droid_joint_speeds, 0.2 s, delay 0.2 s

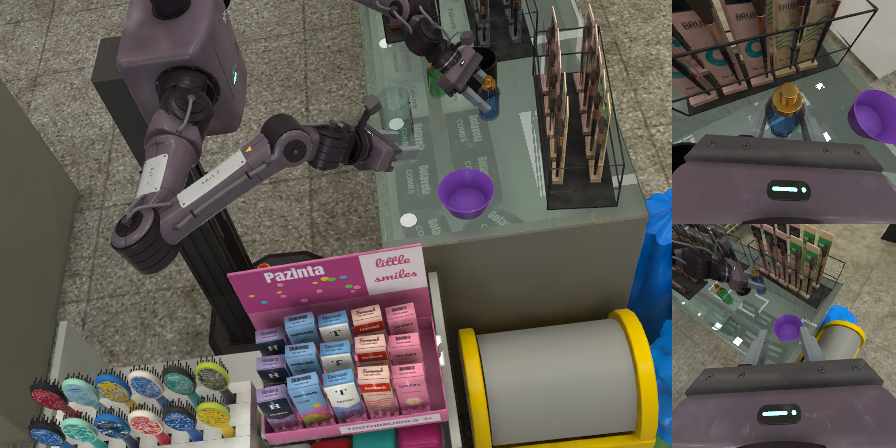R joints 59 99 -40 126 -50 19 -86, 482 -281 1350, 59 49 -64, 64 -77 0, 44. L joints 55 28 -61 84 -38 -33 -105, 676 8 1139, 65 -40 -65, -52 -85 1, 44. Torso joints 934. Camera 547 -1291 2503, -13 58 -80, 99 -1 -17

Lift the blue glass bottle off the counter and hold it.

[0.01, 0.01, 0.00, 0.01, 0.01, 0.01, 0.01, 0.60, -0.01, 0.00, 0.00, 0.03, 0.00, -0.02, 0.01, 0.69, 0.000]
